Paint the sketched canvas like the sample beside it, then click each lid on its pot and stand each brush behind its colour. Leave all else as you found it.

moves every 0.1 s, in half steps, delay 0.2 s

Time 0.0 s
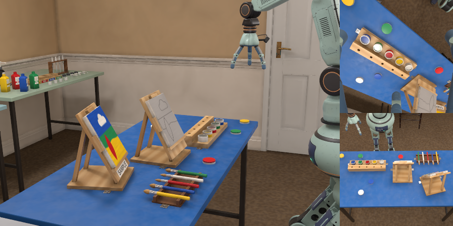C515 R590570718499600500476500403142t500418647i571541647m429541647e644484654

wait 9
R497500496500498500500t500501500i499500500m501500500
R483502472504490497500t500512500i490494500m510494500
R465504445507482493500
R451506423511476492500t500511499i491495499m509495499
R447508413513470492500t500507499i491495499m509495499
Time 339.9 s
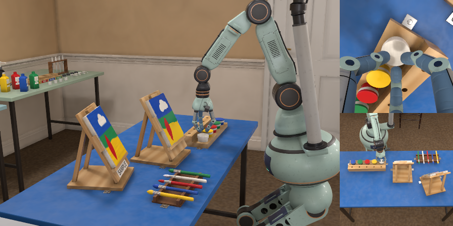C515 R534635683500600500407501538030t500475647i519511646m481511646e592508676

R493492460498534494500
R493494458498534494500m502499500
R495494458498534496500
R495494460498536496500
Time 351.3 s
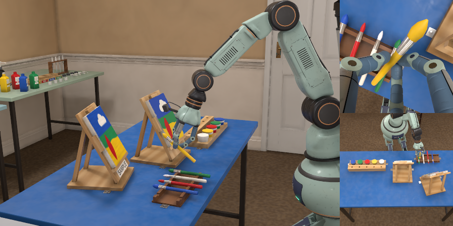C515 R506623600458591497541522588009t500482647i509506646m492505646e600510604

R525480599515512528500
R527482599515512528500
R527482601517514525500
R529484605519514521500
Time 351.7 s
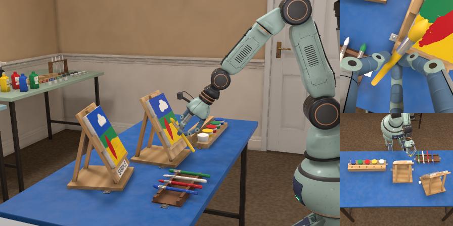C515 R510619619442581508543522587009t500482647i509506646m492505646e608507606

R531486605519516519500
R531490601519516517500
R531492603519516517500
R531494603519516515500
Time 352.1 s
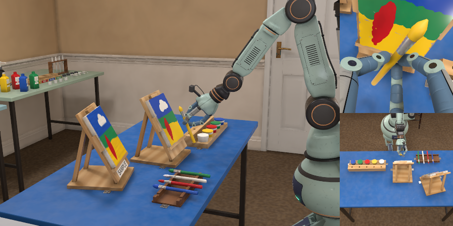C515 R517614643429566526549519585009t500482647i509506646m492505646e612506607

R529498601521516515500
R529498601523516515500
R527500601522516513500
R523500601522514513500
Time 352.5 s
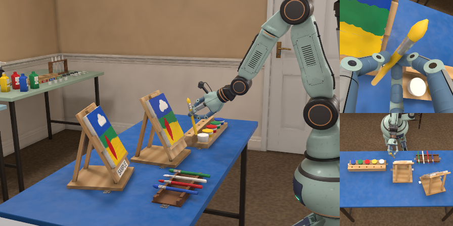C515 R524613665426552542556513582009t500482647i509506646m492505646e608508611

R517500605522514513500
R511498604525512515500
R505496598527510515500
R499498588527508515500
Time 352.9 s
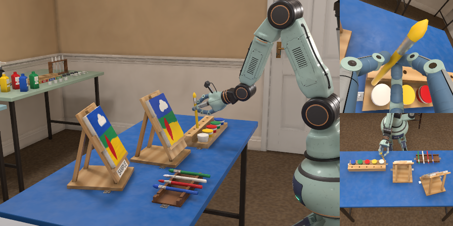C515 R529612688426537557563506578009t500482647i509506646m492505646e599513623

R496510562518506511500
R497520532510502508500
R498514512
hold
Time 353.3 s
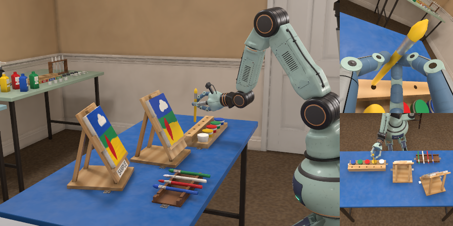C515 R529612703426522564566501575009t500482647i509506646m492505646e593519632

R500500500
hold
R500504500
R500510500498500496500
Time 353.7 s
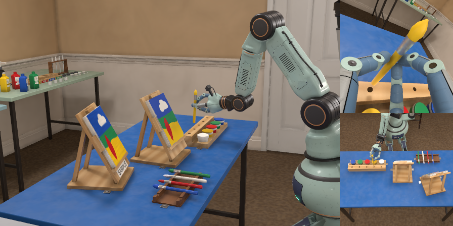C515 R528613705426519565566500575009t500482647i509506646m492505646e591521635

R500518498496500494500
R500522498496500494500
R500524500496500494500
R498522504498500496500
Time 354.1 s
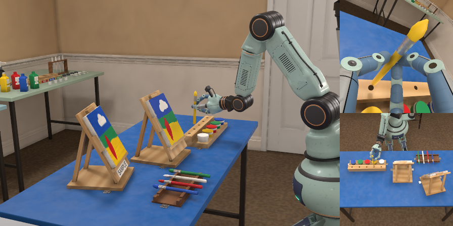C515 R528615705427522564566500575009t500482647i509506646m492505646e591522636

R496518506
R494518508
R494518508
R498514504
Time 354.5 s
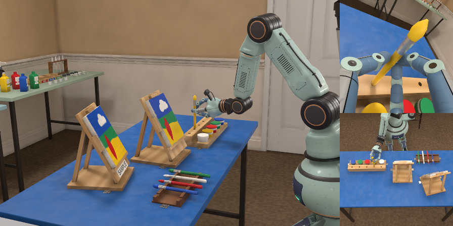C515 R528620705427525564566499575009t500482647i509506646m492505646e589524638

R502512498
hold
hold
hold
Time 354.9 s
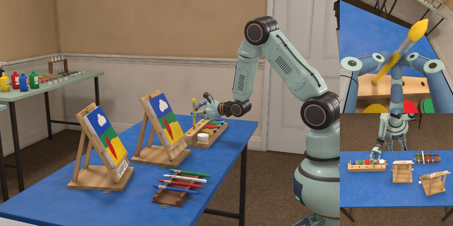C515 R528624706427525564566499575009t500482647i509506646m492505646e587527640

R500512500
R500526500
R500530500
R500528500t500505498i499497499m500496499
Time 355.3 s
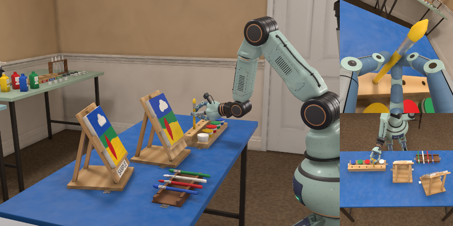C515 R528625706427525564566499575009t500482647i509506646m492505646e586527641

R500516498t500502500i500499500m500499500
Rt500499500i501501500m499501500
R500500500t500497500i503502500m497502500
Rt500495499i505503500m495502500
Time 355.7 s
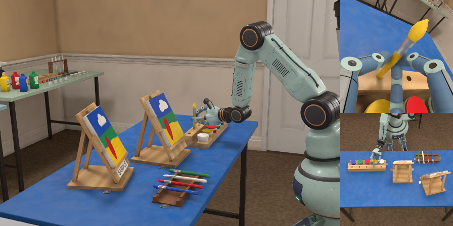C515 R528630706427525564566499575010t500481647i509506646m492505646e583531643

Rt500495499i508504500m490504500
Rt500499500i507503501m492504501
Rt500503500
hold
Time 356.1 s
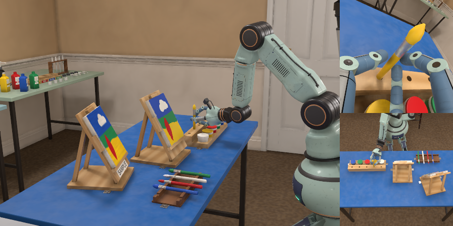C515 R528630706427525564566499575020t500476647i513508646m488508646e583531644

Rm499500500
hold
hold
hold
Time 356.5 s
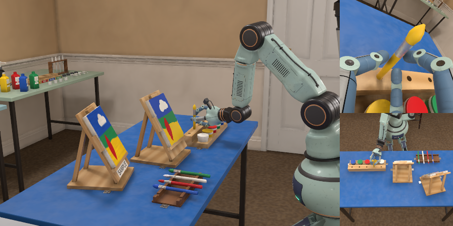C515 R528630706427525564566499575025t500479647i517510647m482510647e583531644

R516492485t500498500i502501500m498501500
R531484469498500498500
R529482455494498496500i502501500
R514488444488498492500
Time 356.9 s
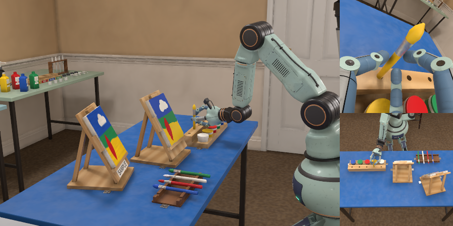C515 R530629704427525564566499575027t500479647i518511647m481510647e585529642

R495494424480494487500
R483498409473492483500
R477500399471490481500
R475502397473488479500
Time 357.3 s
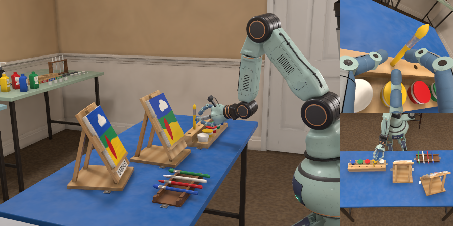C515 R532627692428535560564502577029t500477647i520511647m480511647e589522634

R473500399475486481500
R473500397475486481500
R473502399475486481500
R473504399477486479500
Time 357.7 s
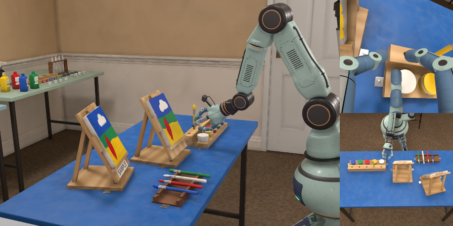C515 R527628670430555545559509581029t500477647i520511647m480511647e596513619

R475506399477486479500
R477506397479486479500
R479506397481486477500
R481508395481486473500
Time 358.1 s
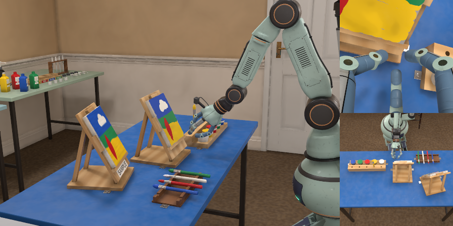C515 R521629647436572527552515584029t500477647i520511647m480511647e602510611

R482510393481486473500
R482510391483486471500
R484510388485488468500
R484510390487488466500
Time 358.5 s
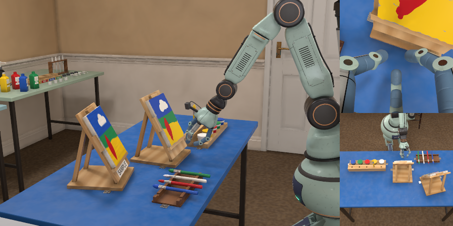C515 R518632622451587509546518587029t500477647i520512647m480511647e601510607

R484510392487488466500
R483508397489490464500
R479508399493492464500
R475508399495492464500
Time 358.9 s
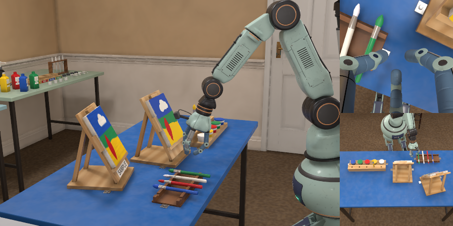C515 R516634601470595498543515589029t500477647i520511647m480511647e595512604

R469508397495492464500
R461506399497492466500
R453506402497494472500
R449508408499496476500
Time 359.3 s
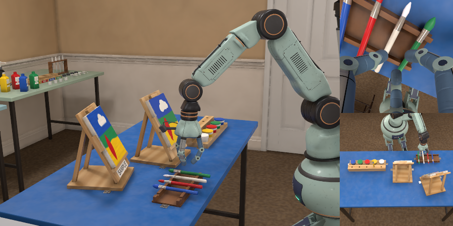C515 R511635578497600494541507591029t500477647i520511647m480511647e581521597

R451508424499496482500
R460506445500498490500
R477502471
R494500492498500500500
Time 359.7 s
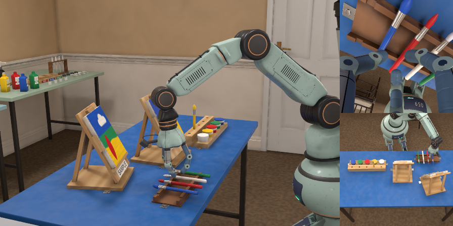C515 R501636559516598494537500593029t500477647i520511647m480511647e566537587

hold
hold
R498500500
hold
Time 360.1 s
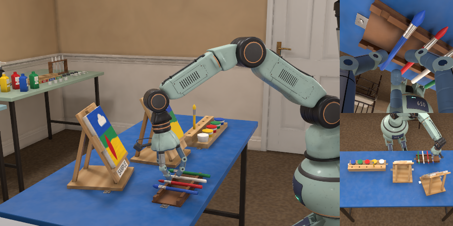C515 R499637555518598493537500593029t500477647i520511647m480511647e563541585

R502512502
R504534506
R504546508
R502542508
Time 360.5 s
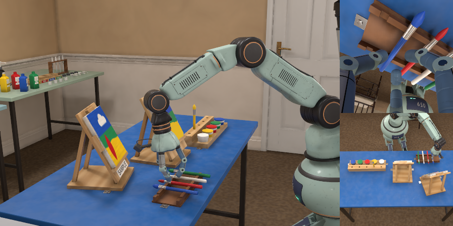C515 R499638555518598493537500593029t500477647i520511647m480511647e563541585

R504534506
R502528502
R500520500
R500510500
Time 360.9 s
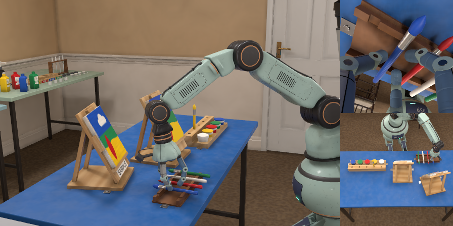C515 R500647557518598493537500593029t500477647i520511647m480511647e561544585

hold
Ri503500501
Rt500505500i498498501m504498500
hold
Rt500505500i498498501m505498500
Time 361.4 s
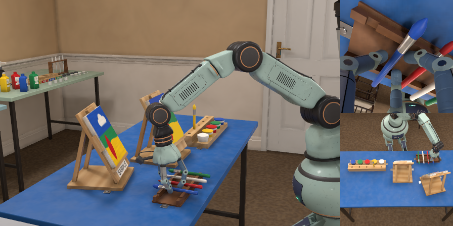C515 R499649557517598493537500593028t500477647i517511646m480511647e560545585

R500502500t500505500i497497500m505497500
Rt500505500i496497500m505497500
Rt500500499i496497500m505497500
Rt500503499i498498499m502498499
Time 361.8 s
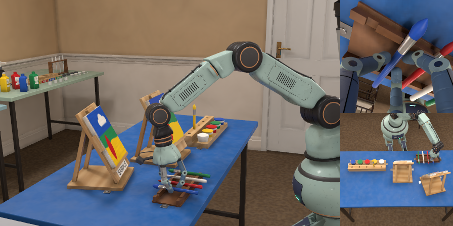C515 R499649557518598493537500593018t500483647i514509647m485509647e560545585

Rt500507497i495496497m505496497
Rt500508497
Rt500508497i496496497m505496497
Rt500507497m503495497
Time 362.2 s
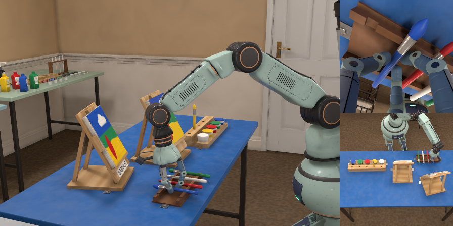C515 R499649557518598493537500593013t500484647i512508646m488508646e560545585

Rm503495498
Rm502495498
R500488500
R500466502i498495498
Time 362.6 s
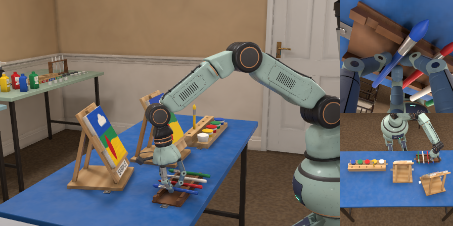C515 R499649557518598493537500593012t500484647i511508646m490508646e560545585

R506452512502500502500
R519450531502502504500
R534458557504504508500
R541466579504504512500i499495499m501495499
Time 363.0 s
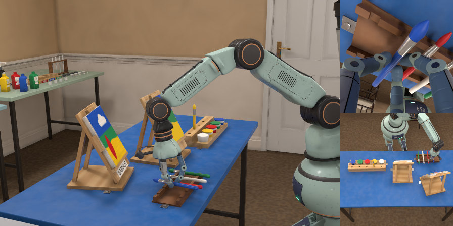C515 R500643558517598493537500593012t500484647i511508645m490508646e562541586

R543470591507504516500
R541472597507506520500
R537470599507506524500
R531470601507508526500
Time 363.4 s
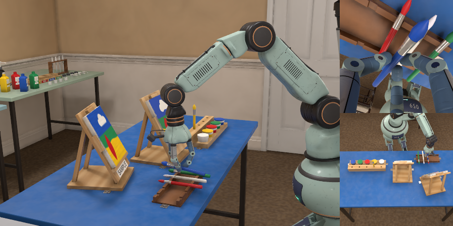C515 R508635573508600496540500592012t500484647i511507646m489508646e574527594

R525472601509508526500
R521472603509508526500
R517470603511510526500
R515470602511512526500
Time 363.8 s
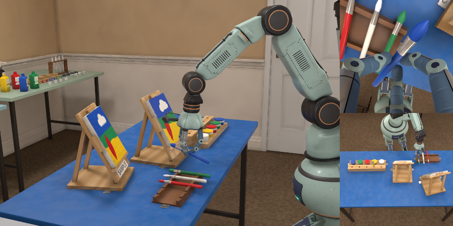C515 R514629595489599501545504589012t500484647i511507646m489508646e590515602

R513470600511510526500
R513470602513510526500
R515470604513512526500
R515472602513514524500
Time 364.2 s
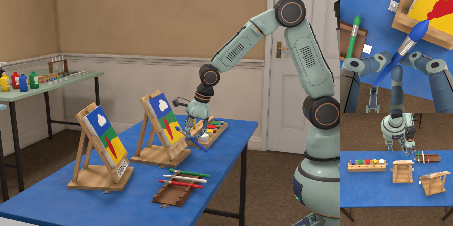C515 R517622621468594511551508586012t500484647i511507646m489507646e606508606

R515472602515514522500
R517474601517514519500
R521474601517512517500
R523474603515512518500
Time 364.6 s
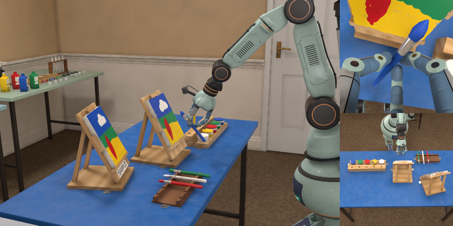C515 R520616640455587521557509582012t500484647i511507646m489507646e612506606

R525476605515514518500
R528478607517514515500
R532480607517512515500
R534480609517512515500
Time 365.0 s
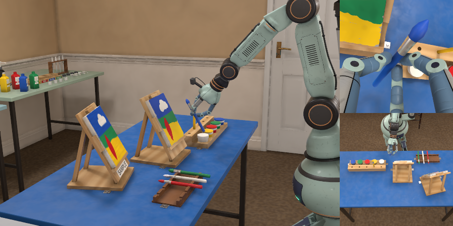C515 R526610665446576537564509576012t500484647i511507646m489507646e614505607

R534482607516512513500
R536484607516510511500
R536488607516510511500
R536492607516510511500
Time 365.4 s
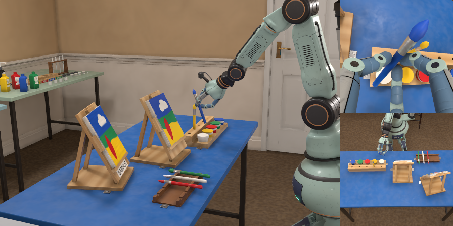C515 R532606687442565550569507572012t500484647i511507646m489507646e612506611

R534496607518508511500
R531500605518506511500
R532504607518504513500
R527508605516500513500
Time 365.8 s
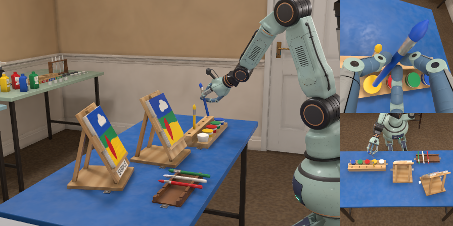C515 R539605707440555559572505569012t500484647i511507646m489507646e608508619

R523512605518498513500
R520516607521496515500
R515520604521494517500
R513524602521492517500
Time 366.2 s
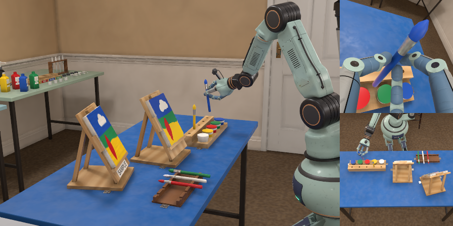C515 R545606731436541565572503569012t500484647i511507646m489507646e604515635

R509530586519492515500
R504534554512494510500
R499528526508496506500
R500514508
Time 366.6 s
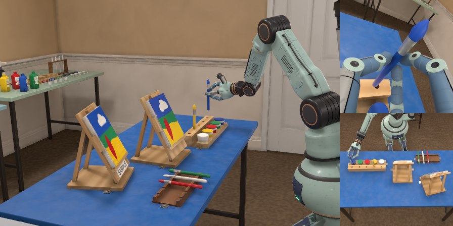C515 R548610752429523566568501573012t500484647i511507646m489507646e603528657

R500504500
hold
hold
hold
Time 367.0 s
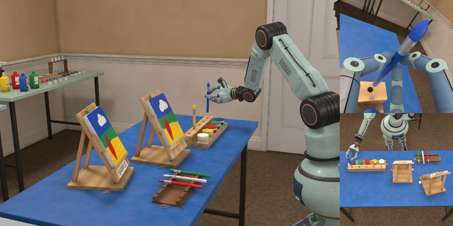C515 R548614755427519565567500575012t500484647i511507646m489507646e602533662

R500510500498500498500
R500518498496500498500
R500522498496500498500
R500522500496500496500
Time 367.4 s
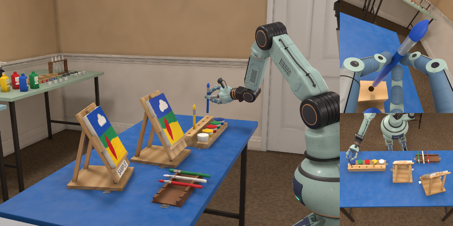C515 R548616755427521565567500575012t500484647i511507646m489507646e602534662

R498520504
R496518506
R494518508
R496518508
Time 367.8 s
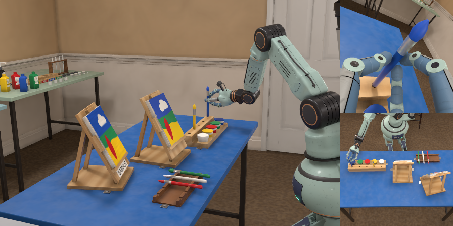C515 R547620756427523565567500575012t500484647i511507646m489507646e601536664

R498516504
R502510498
R502506496
hold
